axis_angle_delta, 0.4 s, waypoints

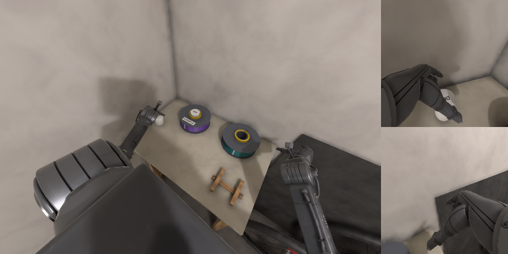R 615 -71 175, 62 46 -64, 68 -72 13, 61, tips 13 -11 103, 13 89 104, 5 37 63, -8 34 56, -18 33 50. L 446 600 92, 66 6 -75, 9 -100 0, 61, tips 13 11 103, 13 -89 103, 5 -37 62, -8 -34 55, -18 -33 50. Base. Camera 112 52 669, 49 42 -76, 65 -76 0

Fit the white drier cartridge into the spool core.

right position: 0.0 0.0 0.0; gripper: 6.2; thumb: 0.0 0.0 -0.1; index: 0.0 0.0 0.0; ring: 0.0 0.0 0.0; little: 0.0 0.0 0.0
left position: -0.5 -0.3 -1.2; rotation: 0.25 -0.30 0.92 1.1; gripper: 6.1; thumb: 0.0 0.0 0.0; index: 0.0 0.0 0.0; middle: 0.0 0.0 -0.1; ring: 0.0 0.0 -0.1; little: 0.0 0.0 0.0
base: 0.0 0.0 0.0
